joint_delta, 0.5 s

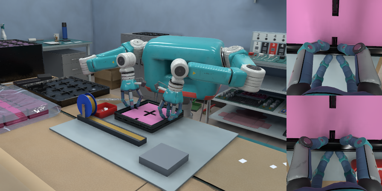R joints 72 46 -52 113 81 -93 136, 439 -120 793, 6 17 -98, 52 -85 -12, 24, tips 0 -25 123, 24 0 122, 0 12 123, -12 0 123. L joints 83 39 -61 92 88 -90 100, 491 81 796, -2 -16 -99, -86 -51 10, 18, tips 0 18 122, 21 0 122, 0 -14 122, -15 0 122. Torso joints 274. Base. Camera 1463 394 1219, -87 -39 -31, -41 91 2

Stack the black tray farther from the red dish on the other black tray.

R495498496499495504498485t500502499i496500499m500496498r504501498 L495498496498495505499485t500496497i492500496m500507495r508500495 B500500500
